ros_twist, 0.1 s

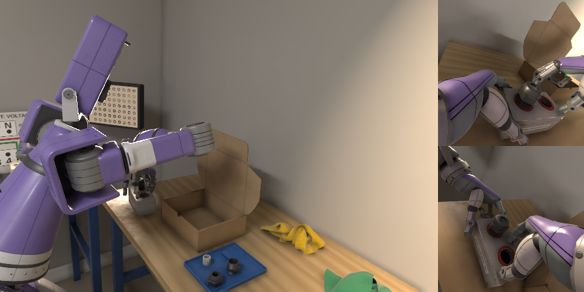R 348 82 80, 0 0 -100, 89 46 0, 54, tips 15 12 124, 24 82 126, 6 82 125, -10 40 63. L 365 168 46, -17 -82 -54, -98 21 0, 94, tips 15 8 124, 24 -101 126, 6 -101 125, -10 -40 66. Base. Camera -155 -968 626, 61 74 -29, 78 -62 6

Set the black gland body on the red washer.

right_twist: {linear: {x: 0.000, y: 0.000, z: 0.000}, angular: {x: 0.00, y: 0.00, z: 0.00}}
right_gripper: {position: 0.055}
right_thumb: {thumb_x: 0.000, thumb_y: 0.000, thumb_z: 0.000}
right_index: {index_x: 0.000, index_y: 0.000, index_z: 0.000}
right_middle: {middle_x: 0.000, middle_y: 0.000, middle_z: 0.000}
right_ring: {ring_x: 0.000, ring_y: 0.000, ring_z: 0.000}
left_twist: {linear: {x: 0.000, y: 0.000, z: 0.000}, angular: {x: 0.00, y: 0.00, z: 0.00}}
left_gripper: {position: 0.094}
left_thumb: {thumb_x: 0.000, thumb_y: 0.000, thumb_z: 0.000}
left_index: {index_x: 0.000, index_y: 0.000, index_z: 0.000}
left_middle: {middle_x: 0.000, middle_y: 0.000, middle_z: 0.000}
left_ring: {ring_x: 0.000, ring_y: 0.000, ring_z: 0.000}
cmd_vel: {linear: {x: 0.000, y: 0.000}, angular: {z: 0.00}}
